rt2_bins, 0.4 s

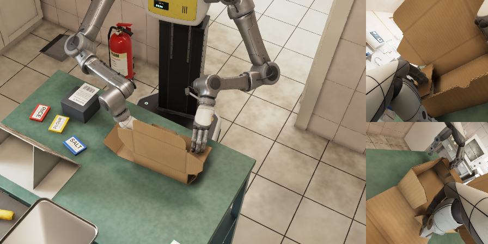R 680 32 856, 23 -2 -97, -6 100 -4, 0, tips 19 46 122, 19 59 124, 7 49 66, -11 47 60. L 611 259 890, 32 4 -95, -94 -11 -32, 87, tips 11 -3 134, 25 -102 135, 7 -110 134, -11 -101 131. Base. Camera 1778 466 2362, -64 -15 -75, -28 96 5

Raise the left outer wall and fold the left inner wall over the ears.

0 128 129 129 128 128 129 255 128 128 128 128 128 128 128 128 128 128 128 128 128 128 128 128 128 128 96 128 128 128 128 131 128 128 137 126 128 127 128 128 128 128
